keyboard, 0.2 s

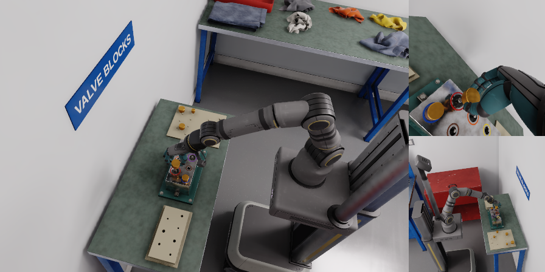R -27 881 562, 0 100 0, -99 0 17, 26, tips 13 19 104, 20 58 105, 5 58 105. Base. Camera 1018, 7 78 62, 100 -9 0

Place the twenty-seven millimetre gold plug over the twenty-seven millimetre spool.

> f11 x14
